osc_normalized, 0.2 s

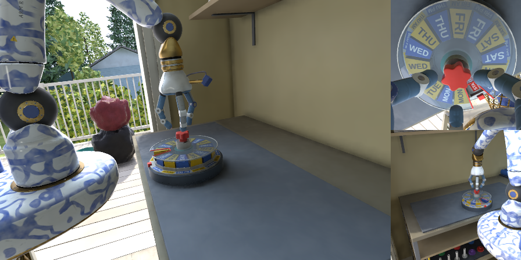R 390 -116 151, 1 1 -100, -99 -13 -1, 49, tips 0 -33 147, 28 16 146, -28 17 147. Base. Camera 46 -650 318, 57 77 -29, 78 -62 -10

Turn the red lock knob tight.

[-0.089, 0.031, 0.249, 0.000, 0.000, 0.000, 0.31, 0.000, 0.000, 0.000, 0.000, 0.000, 0.000, 0.000, 0.000, 0.000, 0.000, 0.000, 0.000]
